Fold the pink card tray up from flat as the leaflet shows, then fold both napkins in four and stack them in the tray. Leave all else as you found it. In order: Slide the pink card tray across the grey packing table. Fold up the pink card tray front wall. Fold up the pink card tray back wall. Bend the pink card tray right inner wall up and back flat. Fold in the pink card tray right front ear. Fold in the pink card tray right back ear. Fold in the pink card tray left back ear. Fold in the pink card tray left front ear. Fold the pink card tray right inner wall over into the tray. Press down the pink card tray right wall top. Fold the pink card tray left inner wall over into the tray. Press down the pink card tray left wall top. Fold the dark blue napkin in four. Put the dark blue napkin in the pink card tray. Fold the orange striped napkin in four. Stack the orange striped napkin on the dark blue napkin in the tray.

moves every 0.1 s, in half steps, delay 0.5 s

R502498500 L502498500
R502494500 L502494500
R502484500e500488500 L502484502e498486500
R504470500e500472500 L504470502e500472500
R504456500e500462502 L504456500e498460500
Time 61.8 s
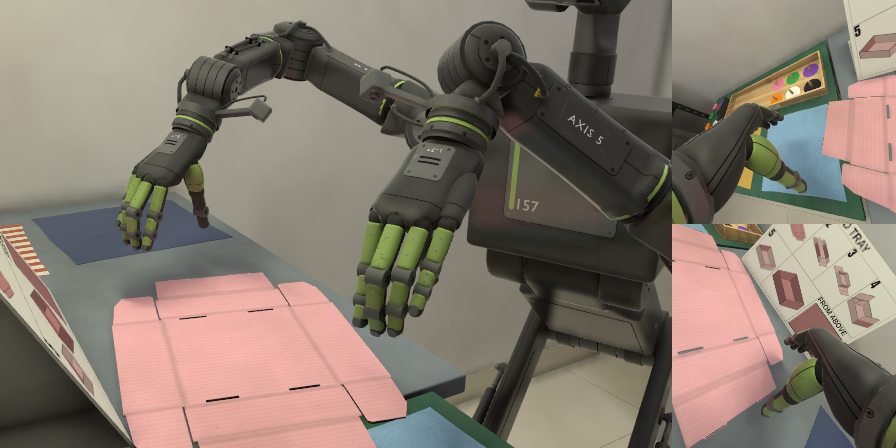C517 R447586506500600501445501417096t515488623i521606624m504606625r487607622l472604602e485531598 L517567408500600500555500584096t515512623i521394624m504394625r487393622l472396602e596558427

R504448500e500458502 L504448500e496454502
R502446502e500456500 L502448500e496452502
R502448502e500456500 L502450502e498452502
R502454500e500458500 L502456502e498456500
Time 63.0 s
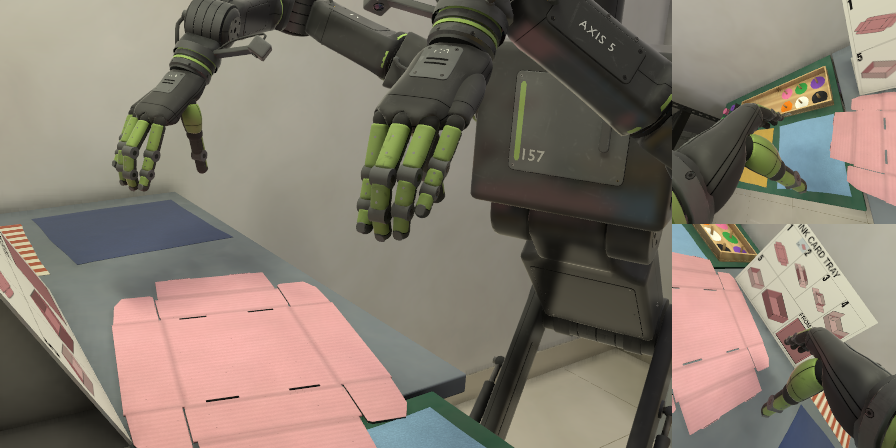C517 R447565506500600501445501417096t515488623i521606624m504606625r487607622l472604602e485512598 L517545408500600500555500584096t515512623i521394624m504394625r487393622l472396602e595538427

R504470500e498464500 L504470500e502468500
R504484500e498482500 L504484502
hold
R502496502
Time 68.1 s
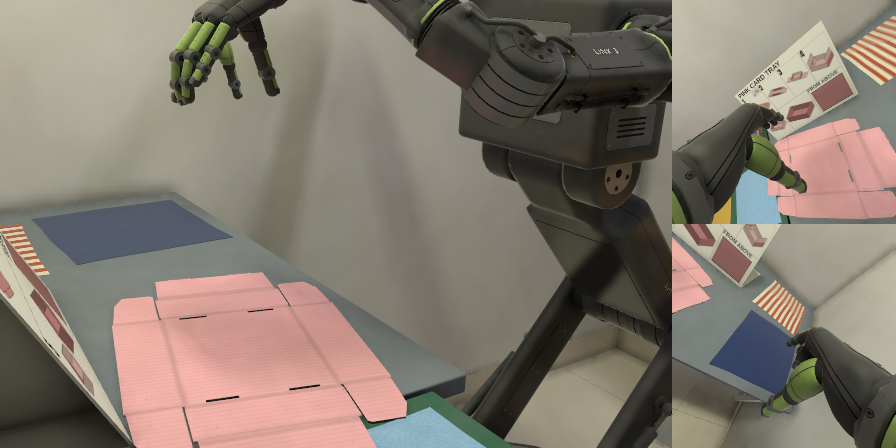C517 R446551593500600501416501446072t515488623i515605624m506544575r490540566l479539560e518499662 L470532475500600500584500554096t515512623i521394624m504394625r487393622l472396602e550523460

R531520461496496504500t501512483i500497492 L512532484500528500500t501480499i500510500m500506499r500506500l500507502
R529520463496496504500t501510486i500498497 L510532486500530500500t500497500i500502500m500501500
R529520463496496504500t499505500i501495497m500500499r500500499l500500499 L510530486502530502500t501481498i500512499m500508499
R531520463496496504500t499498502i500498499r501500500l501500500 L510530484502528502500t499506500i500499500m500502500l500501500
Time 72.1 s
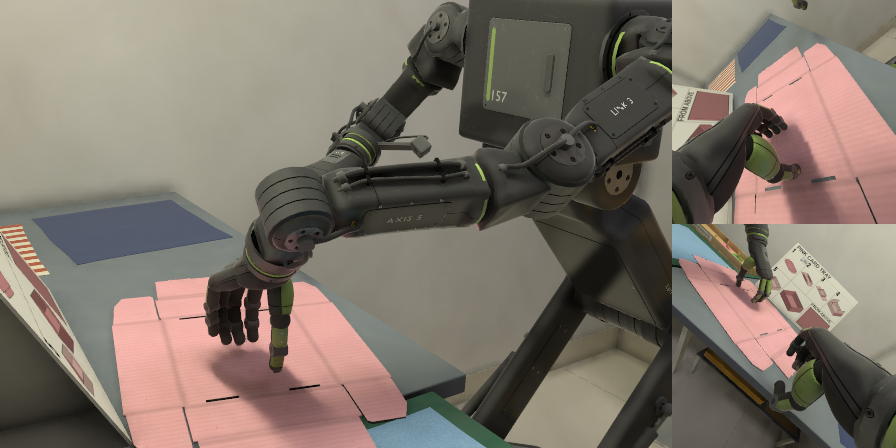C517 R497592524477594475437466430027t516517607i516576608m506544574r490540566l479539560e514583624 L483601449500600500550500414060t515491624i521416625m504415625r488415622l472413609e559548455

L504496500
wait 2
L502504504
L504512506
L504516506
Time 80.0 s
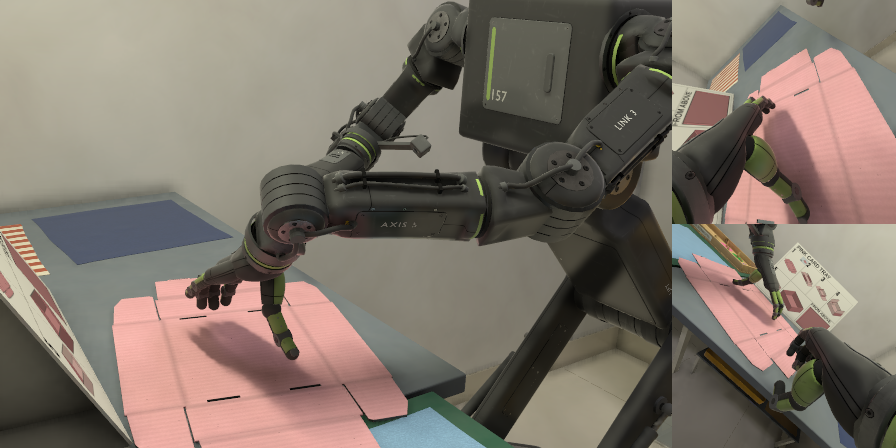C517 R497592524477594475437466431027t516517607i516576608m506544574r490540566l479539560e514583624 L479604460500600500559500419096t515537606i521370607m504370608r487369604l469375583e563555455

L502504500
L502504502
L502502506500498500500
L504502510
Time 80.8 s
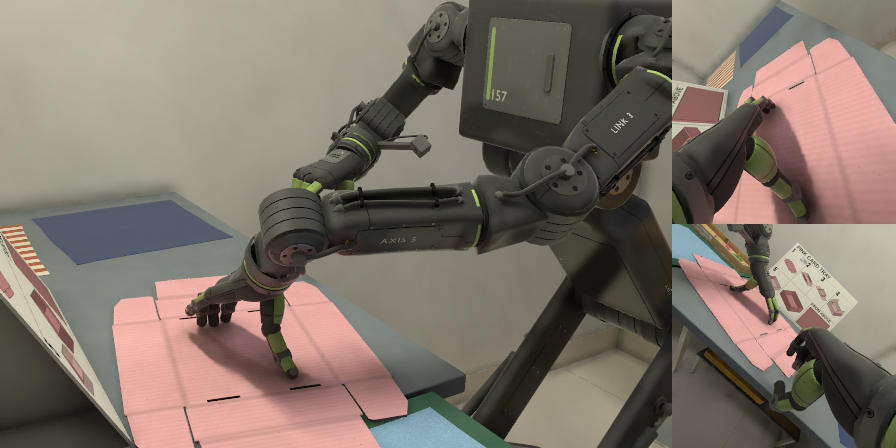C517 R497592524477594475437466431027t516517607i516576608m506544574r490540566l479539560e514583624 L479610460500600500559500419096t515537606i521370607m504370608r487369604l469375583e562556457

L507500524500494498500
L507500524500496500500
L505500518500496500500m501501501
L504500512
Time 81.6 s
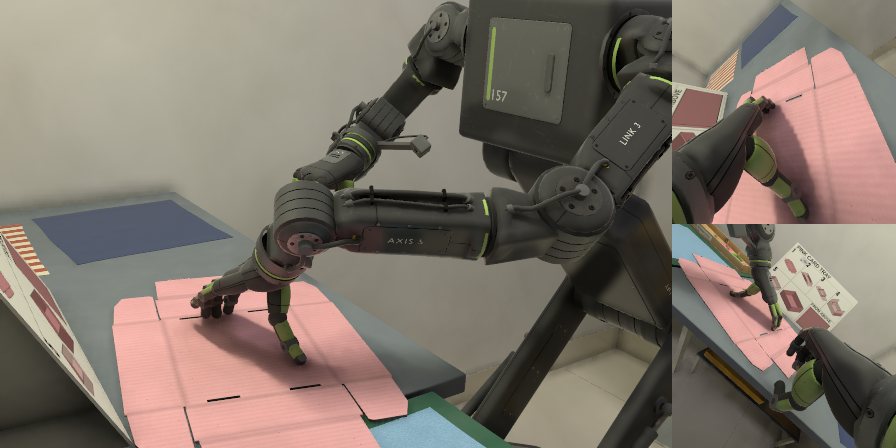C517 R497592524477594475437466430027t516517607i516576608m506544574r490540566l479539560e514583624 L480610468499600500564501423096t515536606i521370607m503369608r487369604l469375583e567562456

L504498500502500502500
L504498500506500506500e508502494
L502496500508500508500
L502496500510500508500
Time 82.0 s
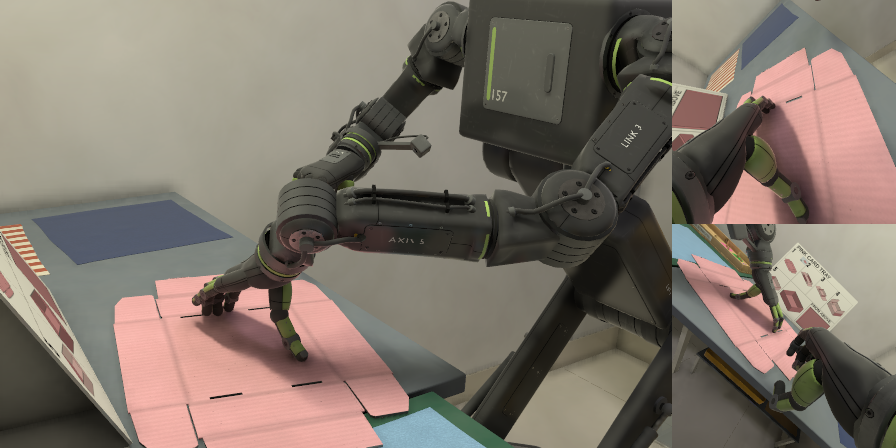C517 R497592524477594475437466430027t516517607i516576608m506544574r490540566l479539560e514583624 L480610470499600500565501424096t515537606i521370607m504370608r487369604l469375583e568562456

L502500504
L502502510
L503502520
L503502526
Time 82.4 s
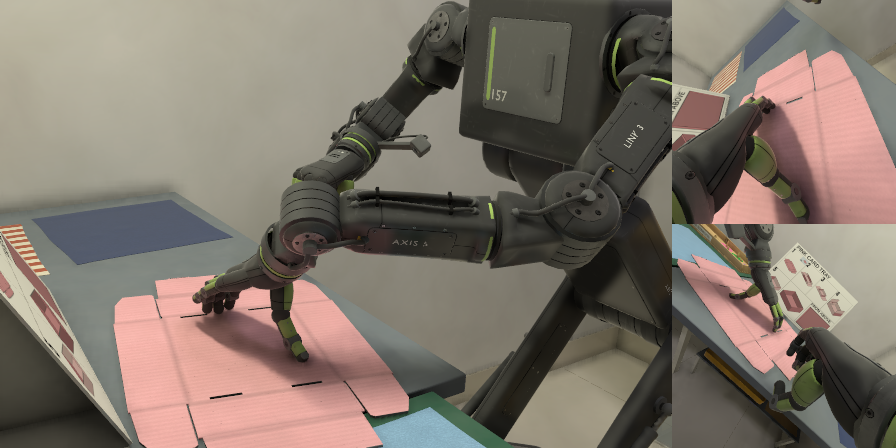C517 R497592524477594475437466431027t516517607i516576608m506544574r490540566l479539560e514583624 L481609470497600503565504424096t515537606i521370607m504370609r487369604l469375583e569563455

L503502528
L503502528t502499500
L503502526
L503502526t502499501
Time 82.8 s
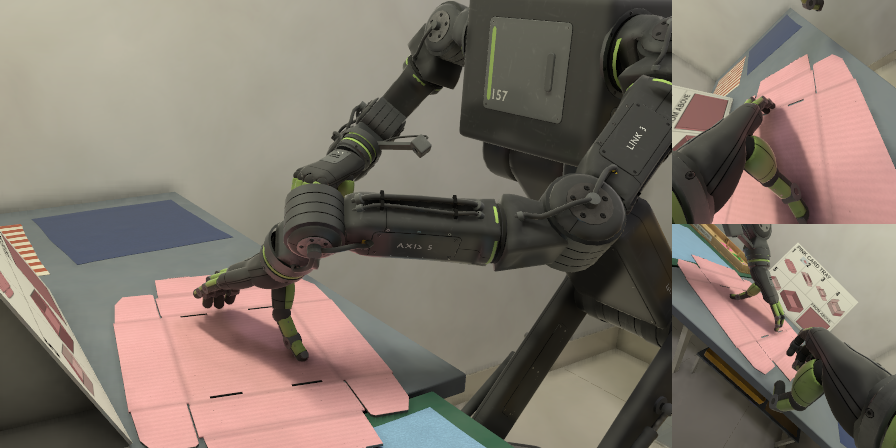C517 R497592524477594475437466430027t516517607i516576608m506544574r490540566l479539560e514583624 L480609471495600506565507424096t514537606i521370607m504370609r487369604l469375583e570563455

L501502522
L500502516t502498502
L502502510t502498502
hold
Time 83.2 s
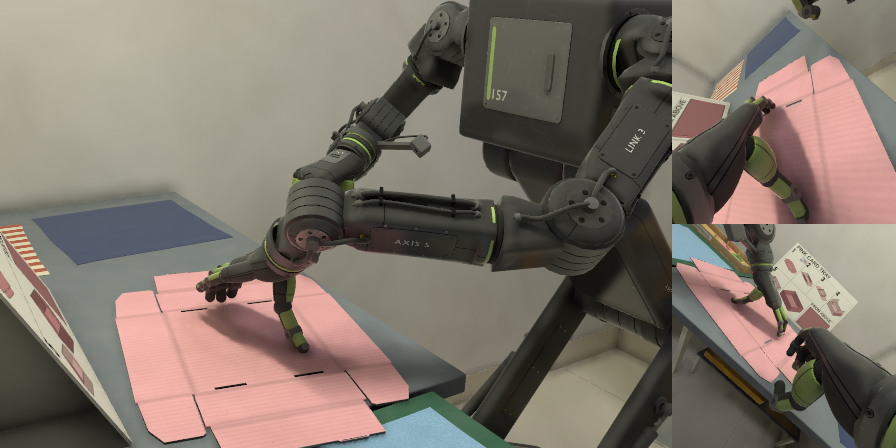C517 R497592524477594475437466430027t516517607i516576608m506544574r490540566l479539560e514583624 L481609477495600506564507424096t515537605i521370607m504370609r487369604l469375583e570565456

hold
L502502508t501497503
L502500514502498502500
L505502522
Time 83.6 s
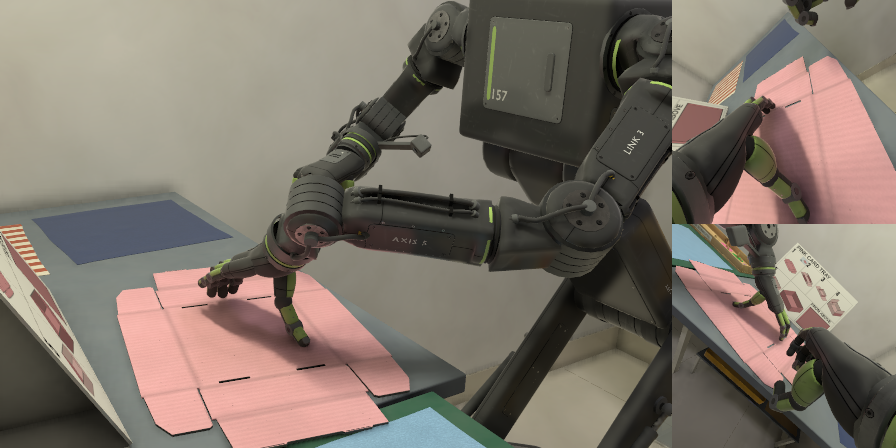C517 R497592524477594475437466431027t516517607i516576608m506544574r490540566l479539560e514583624 L480609480495600506564507424096t515537605i521370607m504370609r487369604l469375583e570566457

L505502528504496502500
L505502530
L505502530502496502500t502497503
L505502530
L505502530502496502500
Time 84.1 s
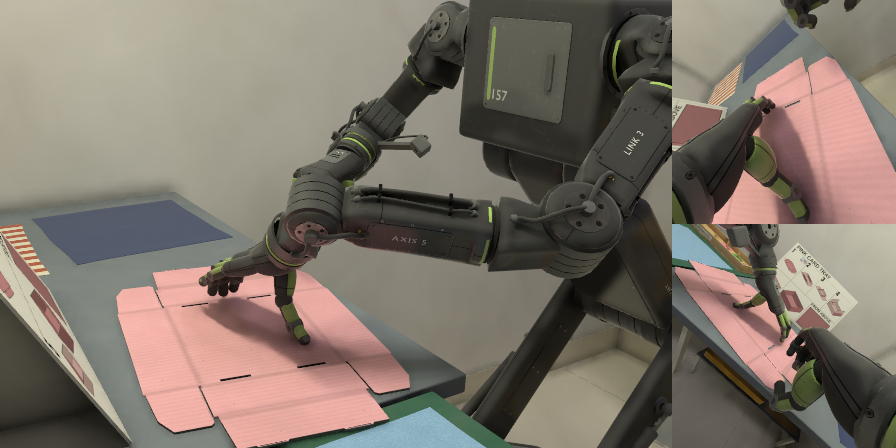C517 R497592524477594475437466430027t516517607i516576608m506544574r490540566l479539560e514583624 L480609482495600505565507424096t515537605i521370607m504370609r487369604l469375583e570566457

L505502530
L505502530502496502500
L505502530
L505502530504496502500t503497502
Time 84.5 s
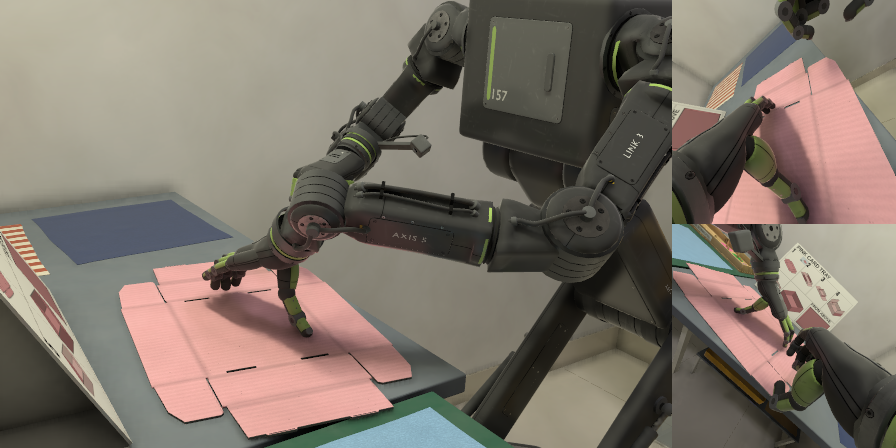C517 R497592524477594475437466430027t516517607i516576608m506544574r490540566l479539560e514583624 L481609487495600506566508426096t514537606i521370607m504370609r487369604l469375583e571568458

L503502530
L505502528502496502500
L505502524t503497503
L505502518
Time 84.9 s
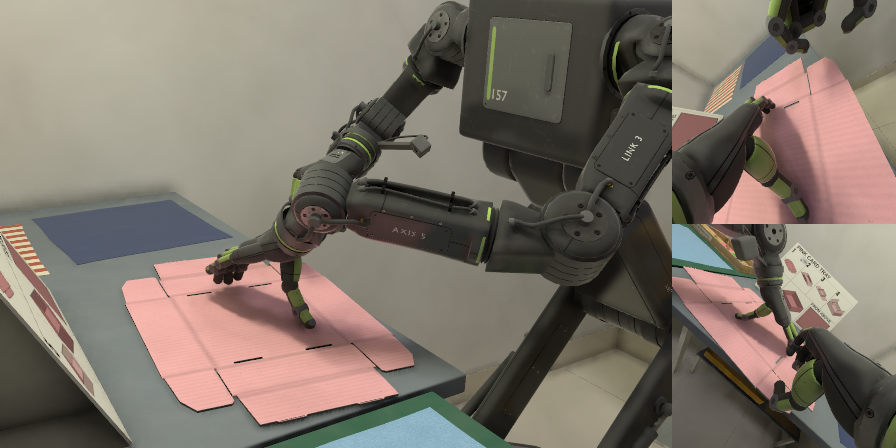C517 R497592524477594475437466431027t516517607i516576608m506544574r490540566l479539560e514583624 L481609493494600505568508427096t514537606i521370607m504370609r487369604l469375583e572569459

L502502510
L502502506
hold
Lt501497502
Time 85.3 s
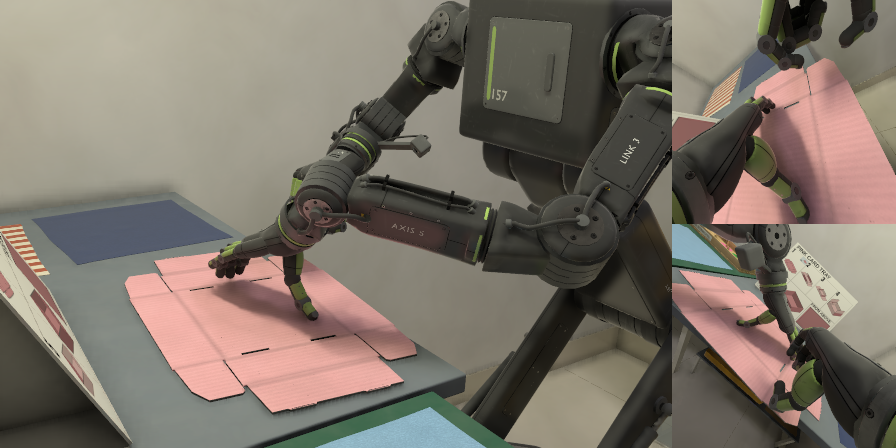C517 R497592524477594475437466431027t516517607i516576608m506544574r490540566l479539560e514583624 L482609499494600506570508429096t515537605i521370607m504370609r487369604l469375583e572571460

Lt500494505i500506505m500506505r500506506l502505506
R504502500498500502500 L502498502t500487511i500512510m500512510r500512510l503510511
R506506500498502502500 L502492502t500487511i500512510m500512510r500512510
R508510500498502504500 L502484500i500512509m500512509r500513509l501509508
R508512498496504504500 L502482500t500489507i500513508m500513507r500513508l500510508
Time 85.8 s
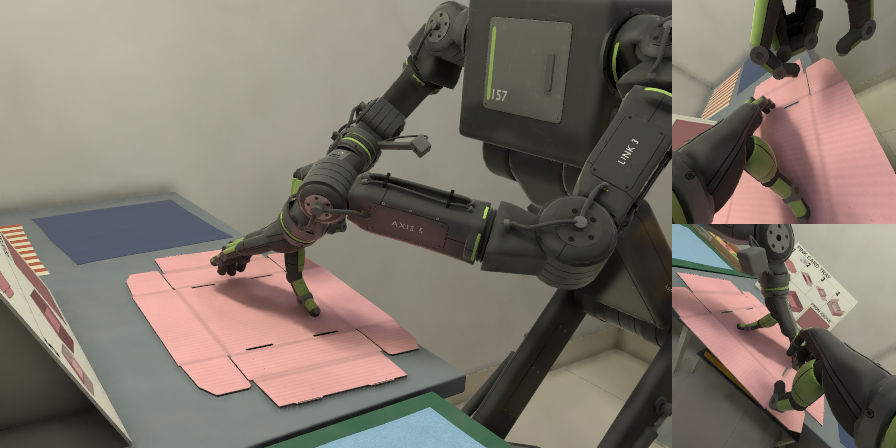C517 R497592524477594475437466430027t516517607i516576608m506544574r490540566l479539560e514583624 L482609501494600505570508429096t516537606i521370607m504370609r487369604l469375583e571571461

R508514500496504504500 L502480498502500500500t500491505i500514507m500513505r500513506l500511508
R510514500496504504500 L504480494t500493504i500514505m500513503r500513503l500510507
R510516500496504504500 L506484488500502500500t500494504i500512502m500511501r500511501l500509506
R508516500496504504500 L507492482498504500500t500493504i500511500m500513500r500513500l500507504
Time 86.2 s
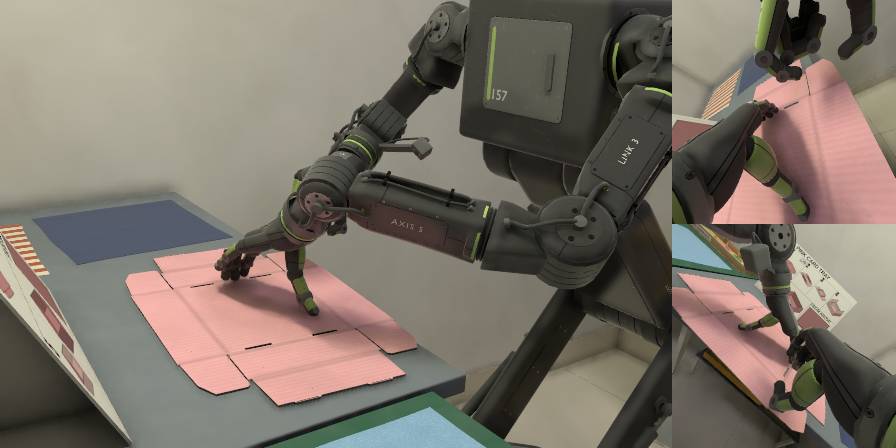C517 R497592524476594474437465431027t516517607i516576608m506544574r490540566l479539560e515583625 L482608501494600505570508429096t515533610i521380616m504380618r487379613l472383593e571571461

R508516500496504504500 L507496478498506500500t500492504i500512500m499512500r500512500l500506503
R508514498496504504500 L507496478498506498500t500488503i500505500m499511500r500511500l501508503e502488486
R510514498496504504500 L507494478498504498500t500488502i500506500m500505500r500505500l501510503
R510514500496504504500 L507496478498504498500t500490501i500504500m500503500r500503500
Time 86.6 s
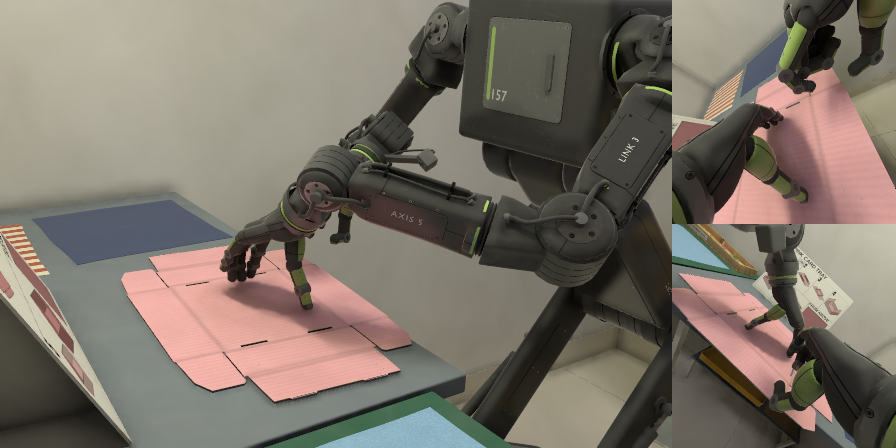C517 R498596524473592472436461434027t516517607i516576608m506544574r490540566l479539560e519585626 L482604501494600506570508429096t515521618i521397625m504396625r488396621l472396602e571570460

R510516500496504504500 L507496478498506498500t500487500i500504500
R508516500496502504500e512502506 L507496480498506498500t500494501i500503500m500502500
R504516500498502504500 L507496480498504500500t501480500i500511499m500506499
R502516500 L507496480498504498500t500495500i501500500m500501500
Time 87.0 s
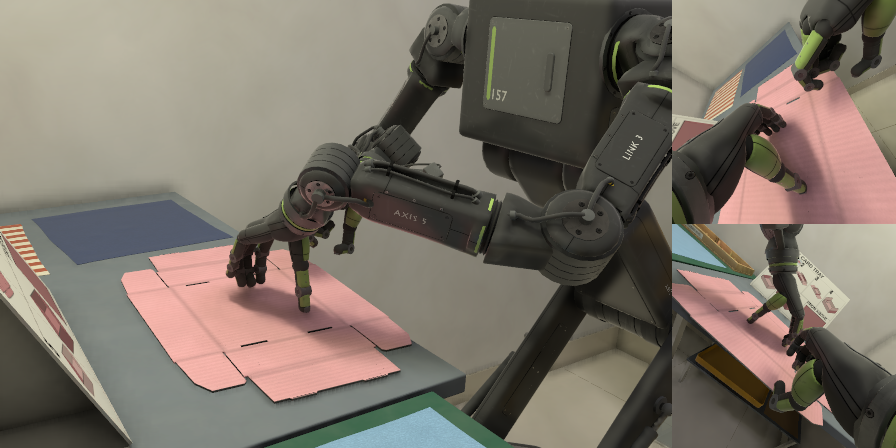C517 R500599524470590470435457437027t516517607i516576608m506544574r490540566l479539560e524587627 L483603496495600505567507427084t515511623i521411625m504412625r488411621l472405607e572568458

R500516500 L507496480498506498500i500497500m500499500
R500516498 L507496478498506498500
R498516498 L507496478498504498500
R500516498 L507494480498504500500
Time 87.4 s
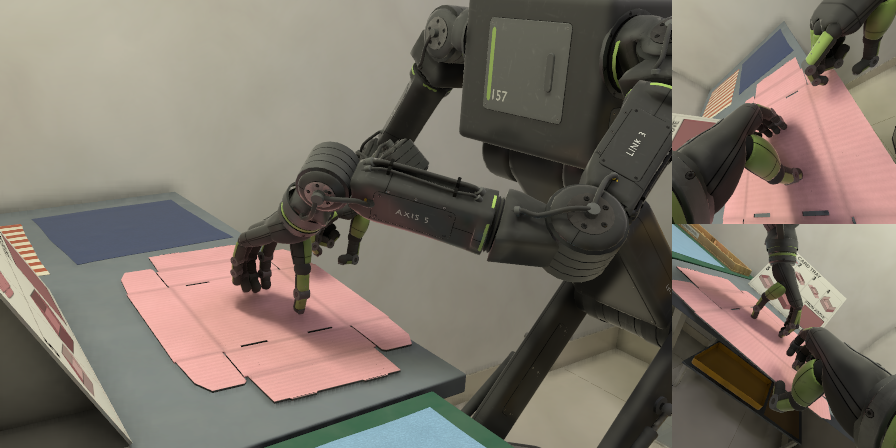C517 R501603523466589468435454440027t516517607i516576608m506544574r490540566l479539560e528589628 L485603492497600504565505424066t515496624i521415625m504415625r488414621l473412609e572566456

R498516500 L507494480498504500500
R500514500 L507496480498506498500
R500512500 L508496484
R500510500 L506496488498502498500
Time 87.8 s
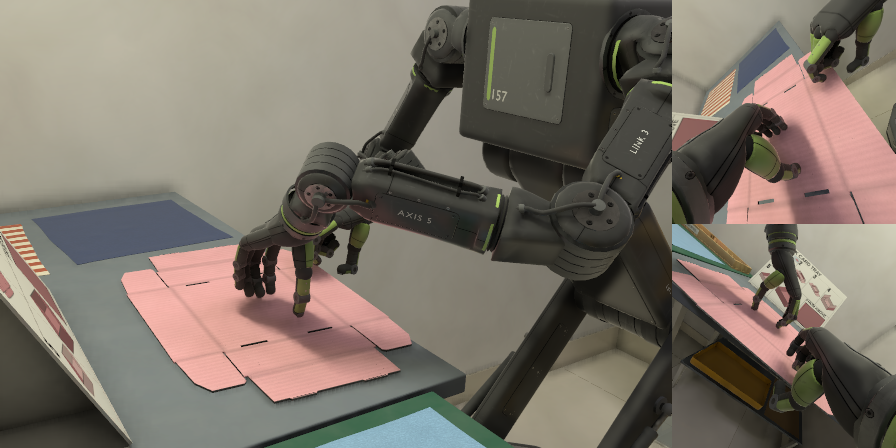C517 R501607523465588468435453441027t516517607i516576608m506544574r490540566l479539560e529589629 L486603487498600502562503421059t515490625i521416625m504416625r488414621l473412609e572565454

hold
hold
hold
hold
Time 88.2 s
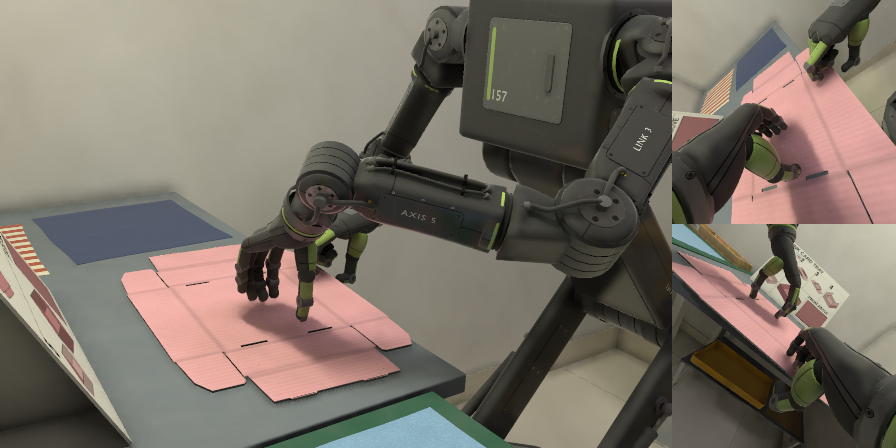C517 R500610523465588468435453441027t516517607i516576608m506544574r490540566l479539560e530590629 L488602482499600501559501419060t515491624i521416625m504416625r488414621l473412609e573564453

hold
L500500500
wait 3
R498498500 L498500506
R496494500500498500500 L494502510
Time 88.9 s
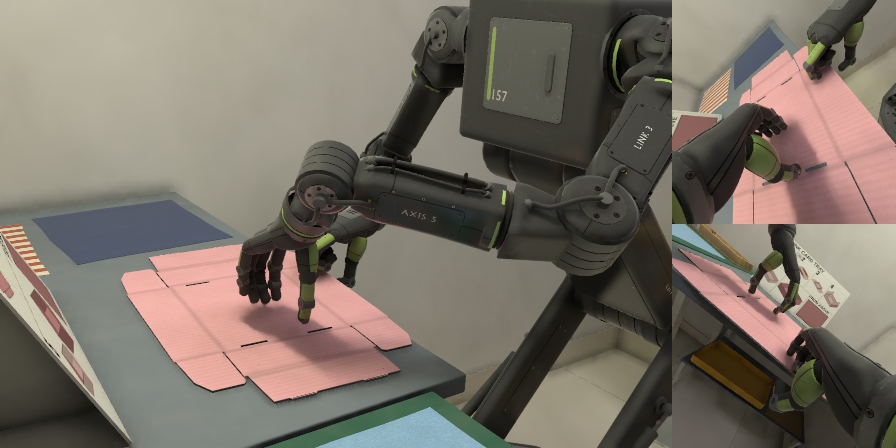C517 R500612523465588468435453441028t516517607i516576607m506544574r490540566l479539560e530590629 L488602481500600500558500419060t515491624i521416625m504416625r488414621l473412609e573563452

R492492500 L492504512
R488490500 L494504510500498502500
R486494500 L496506506
R486496498 L500506504
R484496496 L502506502
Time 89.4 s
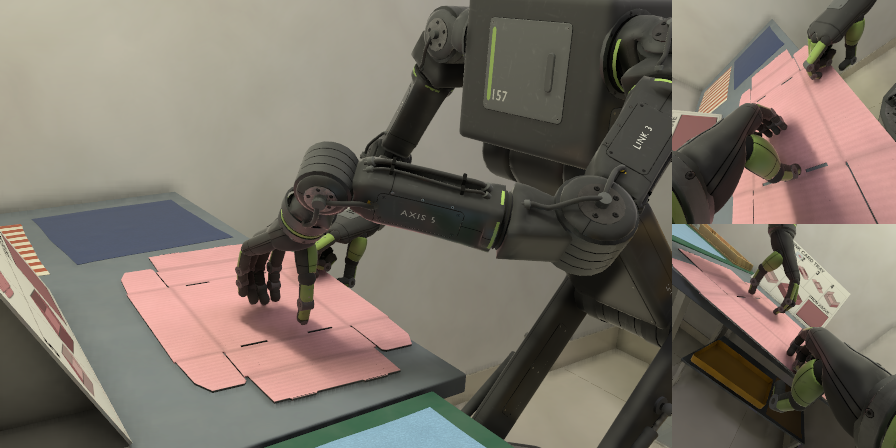C517 R500612523465588468435453440027t516517607i516576607m506544574r490540566l479539560e530590629 L488602481500600500558500419060t515491624i521416625m504416625r488414621l473412609e572563453

R484498496 L502506500
R488498498 L502506500
R494498498 L502504500
R498498498 L502504500
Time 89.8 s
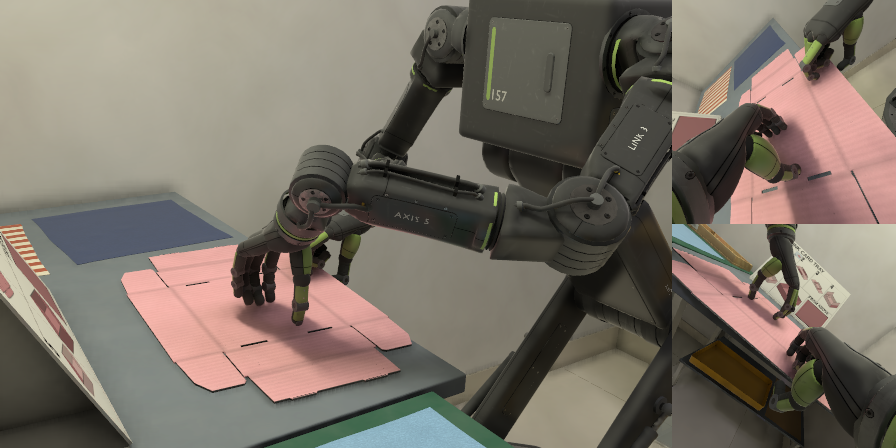C517 R497611523466588468435453440028t516517607i516576608m506544574r490540566l479539560e528589630 L486604483500600500559500419060t515491624i521416625m504416625r488414621l473412609e571564454

hold
hold
hold
R502494500e490494502
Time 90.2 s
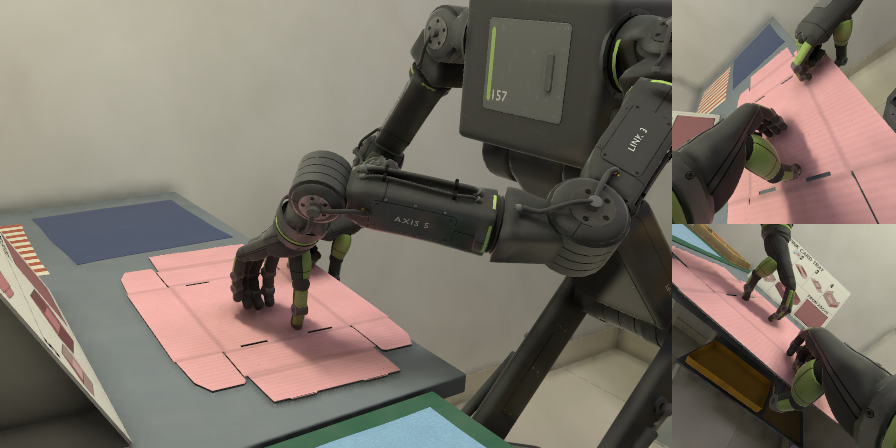C517 R494611522465588468435453440028t516517607i516576608m506544574r490540566l479539560e526588629 L486605483500600500559500419060t515491624i521416625m504416625r488414621l473412609e571564454

R502488500e488494502
R502484502e492496500
R502480502e494498500 Lt499499500
R502476500e494498498
R500476498 Lm500499501
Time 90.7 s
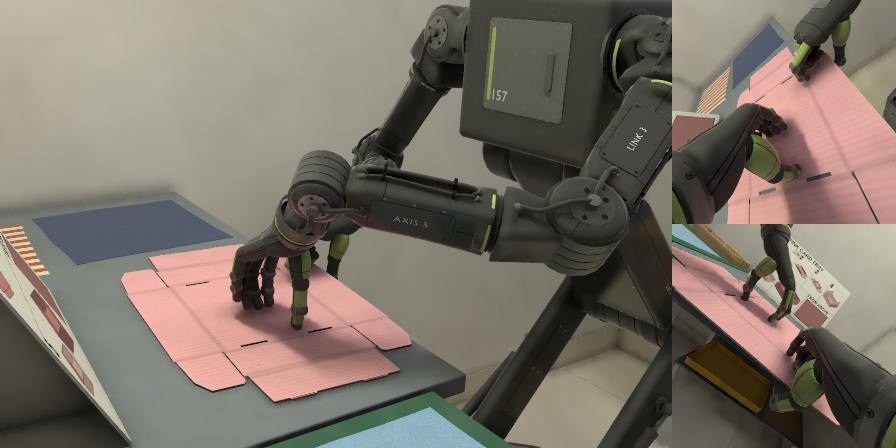C517 R493611522465588468435453440028t516517607i516576608m506544574r490540566l479539560e526588629 L486605483500600500559500419060t515491624i521416625m504416625r488414621l473412609e571564455

R500476498t500501499
R498476498 L504506500i500499501
R496476498
R496476496 Lt498499500
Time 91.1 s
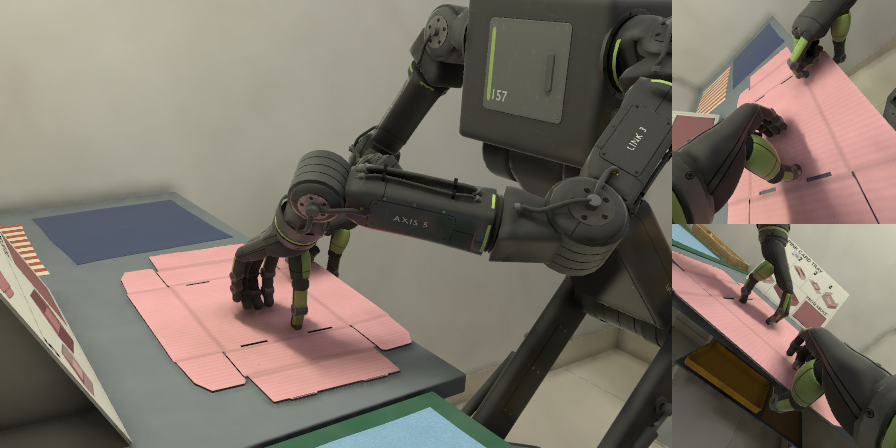C517 R494608522465588468435453440028t516517607i516576608m506544574r490540566l479539560e524587629 L486605483500600500559500419061t516492624i521416625m504416625r488414621l473412609e571564455

R494476494t499502498 Li501499500m500499500
R492478494
R492478494t500503498
R490478492t500503498 Li501499500
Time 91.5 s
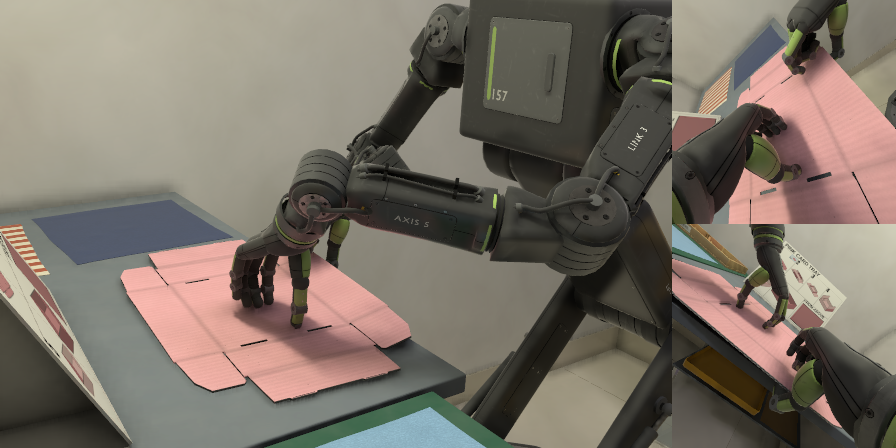C517 R493604522465588468436453440029t516516607i516576608m506544574r490540566l479539560e523587628 L486605483499600500559501419060t516492624i521416625m504416625r488414621l473412609e571564454

R488480492
R488482490t500502498
R488482490
R486484490
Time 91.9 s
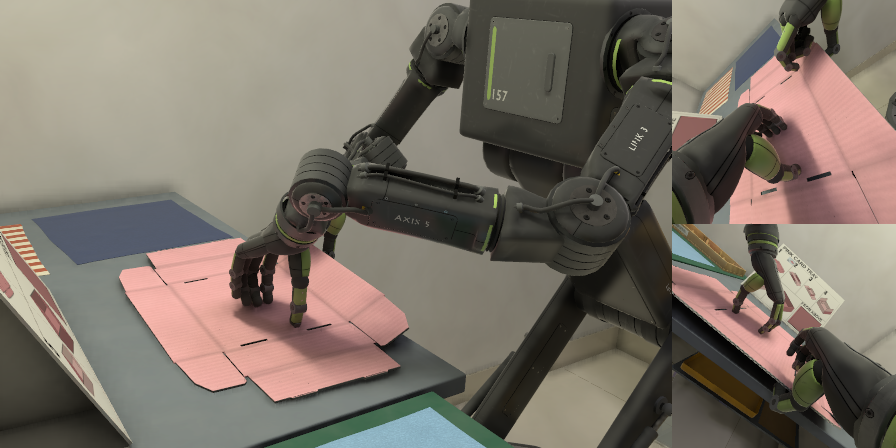C517 R492600521465588468436453440028t516517607i516576608m506544574r490540566l479539560e521586627 L485604483498600501559501419060t515491624i520416625m504415625r488414621l473412609e571564454

R486486490 Li502499501
R484486490
R484488490 Lm501499501
R484490490 Li501501500m501500500
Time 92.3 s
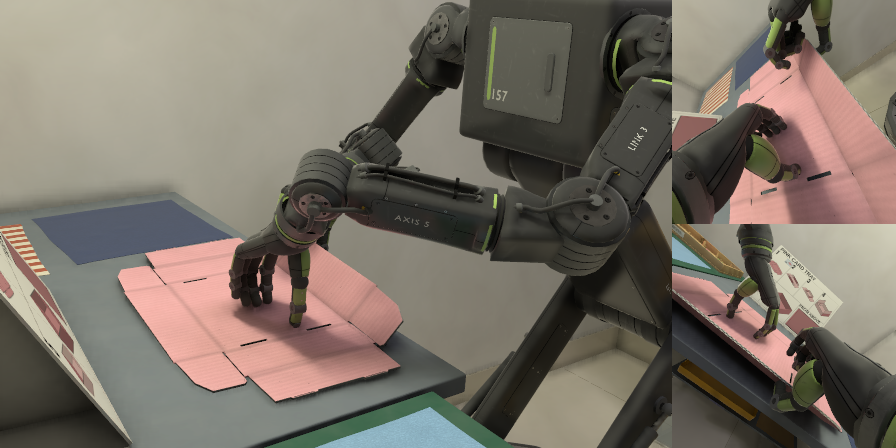C517 R489597520465588468436453440027t516518606i516576608m506544574r490540566l479539560e518586624 L485604483498600501559501420061t515491624i521415625m504415625r488414621l473412609e571564454

R486492488t501500499 Lt501500500m501500500
R486494490 Lt502497500i499499500m500501500
R488498494t500498501 Lt503501500i499501500
R492498496
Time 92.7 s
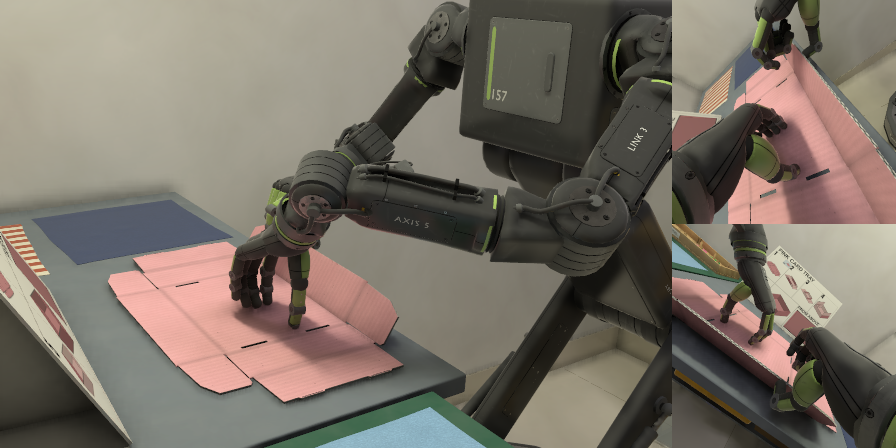C517 R486594518465588468436453440027t516518606i516576608m506544574r490540566l479539560e516585622 L485605483499600501559501420061t514490624i521414626m504415625r488414621l473412609e571564454

Li499501499
Lt503501500i499501499
R502500500 Lm499500500
hold
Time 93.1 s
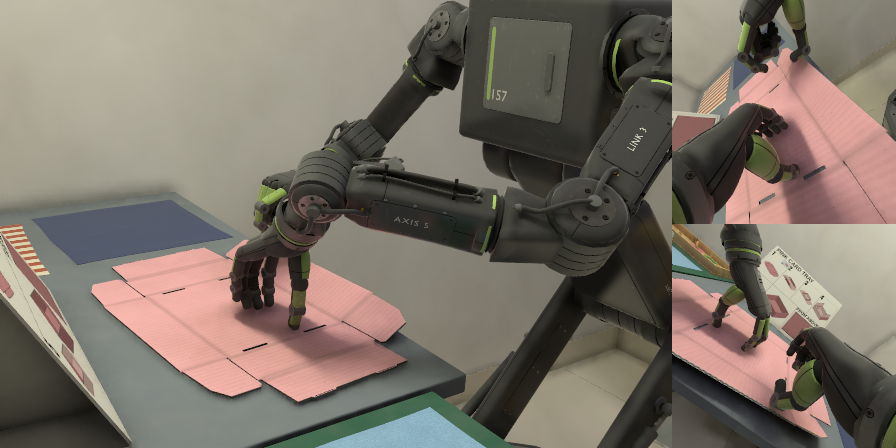C517 R482593516465588468436453440025t517519606i516576608m506544574r490540566l479539560e513584620 L486605483499600500559500419060t513490624i522415626m505415625r488414621l473412609e571564454

hold
Lt503501501
R504498502500498500500 L504500500
R510498508 L504494500
R518496515500496500500e499492522 L504484500
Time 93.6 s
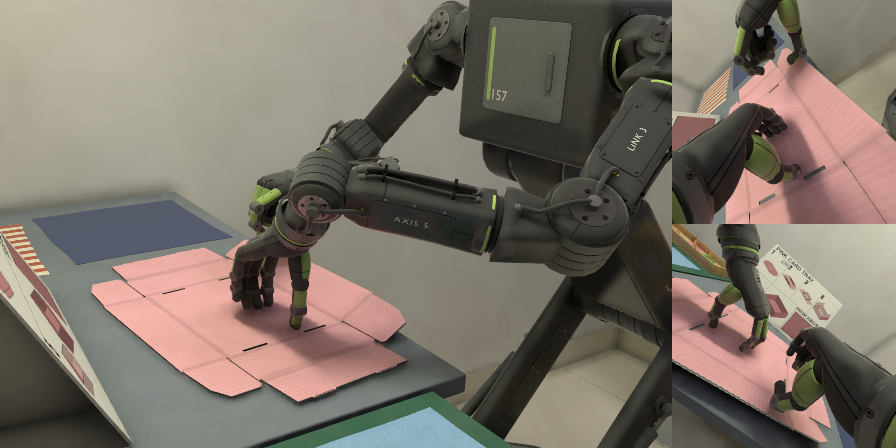C517 R481593515465588468435453440027t516518606i516576608m506544574r490540566l479539560e513584619 L486605483499600500559500419061t514491624i521416625m504415625r488414621l473412609e571564454

R527496523500494500500e501488532 L502474500500498500500t499500500
R531500525500492500500e507488536 L502476498500494500500m501500500
R527508525500494500500e511490536 L502486496500490500500t498499500
R521518523500494500500 L502494496500488500500
R519524521500494500500 L502496496500488500500
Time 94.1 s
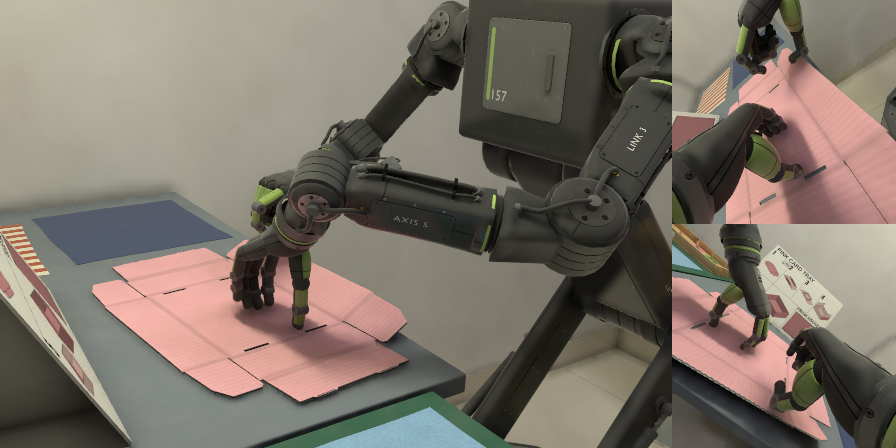C517 R482593516466588468436453439027t516518606i516576608m506544574r490540566l479539560e513584620 L486605483500600500559500419061t517492625i521416625m503415625r488414621l473412609e571564454

R512530516500496500500 L502494496500488500500
R502534506 L502494496500488500500
R496532498 L502496498502490500500
R496524494 L502498498500492500500
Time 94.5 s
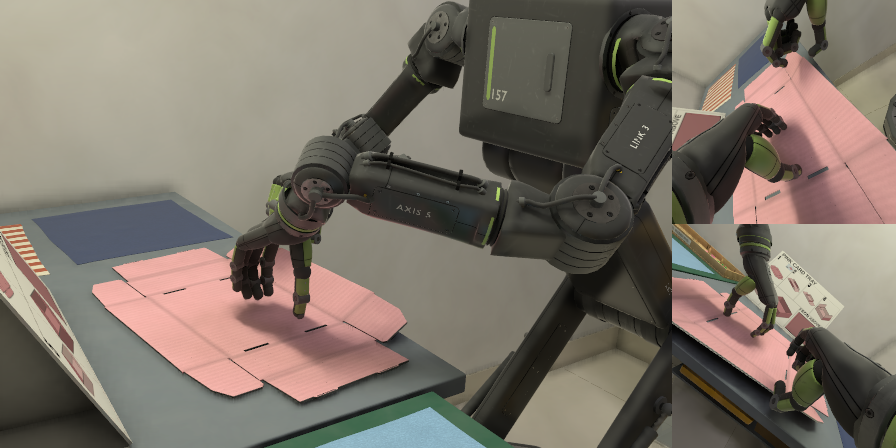C517 R487594522468588466439453436027t516518606i516576608m506544574r490540566l479539560e514581628 L486601483500600500563500422061t515492625i520416625m504415625r488414621l473412609e572563453

R500514496 L502498498500494500500
R502504500
R502500500
hold
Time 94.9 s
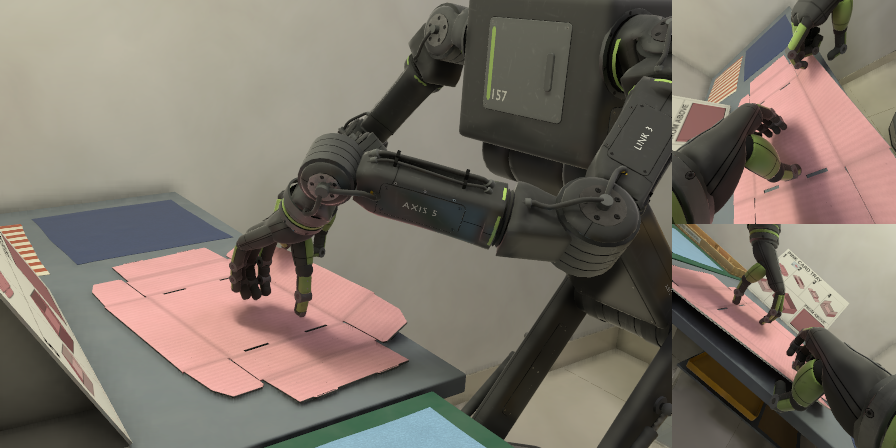C517 R489601524468588465441453434027t516518606i516576608m506544574r490540566l479539560e518581633 L486600482500600500570500428061t515491625i520416625m504415625r488414621l473412609e573564452

hold
Lt504498500i501496500
Lt530481498i502484498m500489501r500496500
Lt551457486i503463490m499464498r499484499l497493498
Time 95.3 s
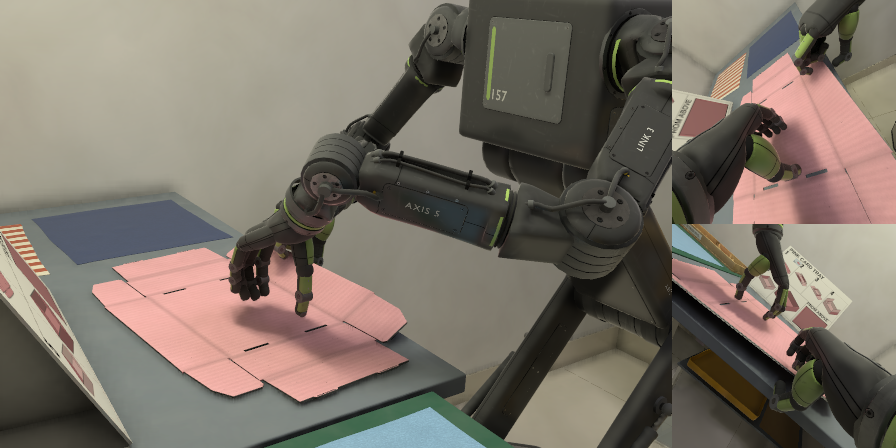C517 R488604524469588465441453434027t516518606i516576608m506544574r490540566l479539560e519582633 L486600482500600500572500431061t515491625i520416625m504415625r488414621l473412609e574564452

Lt548437468i504455480m500445486r497462492l492480491
Lt518430456i504465479m500452481r496455484l490472483
Lt488444462i503482486m501474484r496466482l491476482
Lt486471480i501491491m500490491
Lt492493496i501497497m500498497
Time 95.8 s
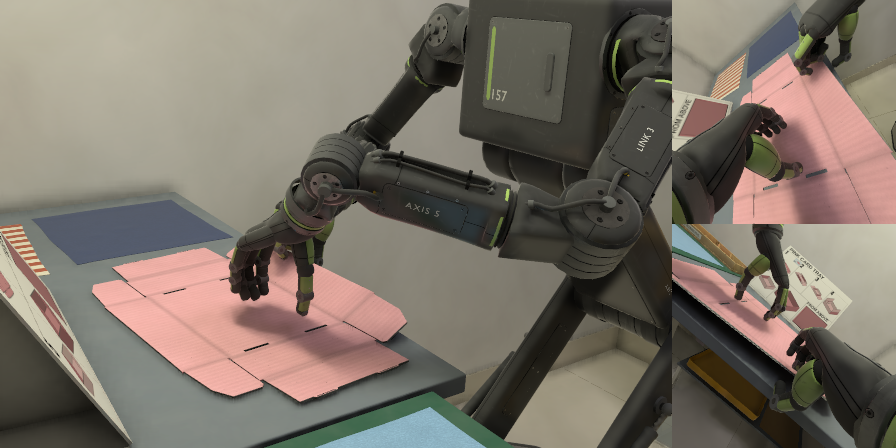C517 R488604523468588465441453434027t516518606i516576608m506544574r490540566l479539560e519582633 L486600482500600500572500431061t525487625i521410625m504412626r488413622l473412609e574564452

Lt497504506i501505505m500519512r501509507l500501500
Lt492512514i502516514m500575516r503552519l502519512
Lt484516516i502521516m501603479r506593493l511563511
Lt477517512i501522514m501579444r506585452l516579478
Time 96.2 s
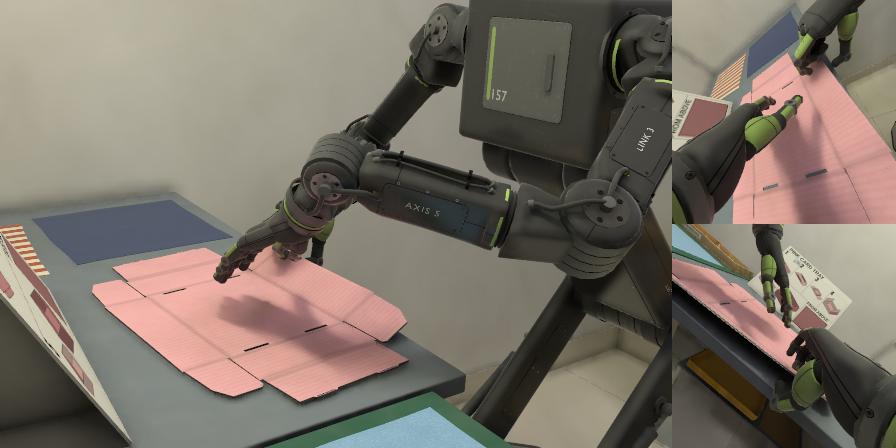C517 R488604523468588465441453434027t516518606i516576608m506544574r490540566l479539560e519582633 L486600482500600500572500431034t570408581i526363603m504354610r484366607l463385594e574564452

Lt481511505m501532448r502543440l513555453
Lt490505500i500508504r501508463l507517459
Lt497503500i500504502m500500493l503500482
Li500502501m500499495r500500496l501499495
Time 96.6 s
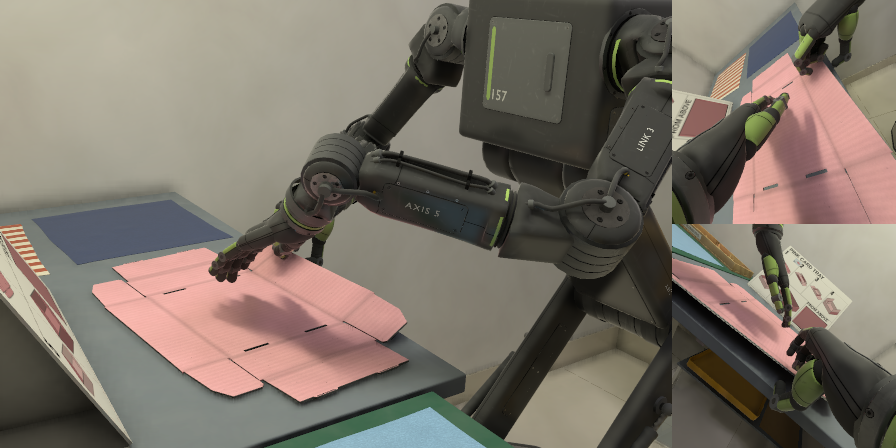C517 R488604523468588465441453434027t516518606i516576608m506544574r490540566l479539560e519582633 L486600482500600500572500431015t557404583i528367607m504382623r484379615l461386593e574564452

R500498500 L500502498
R498498498 L498508496l500500499
R496498496 L496514494
R496498494 L494516494
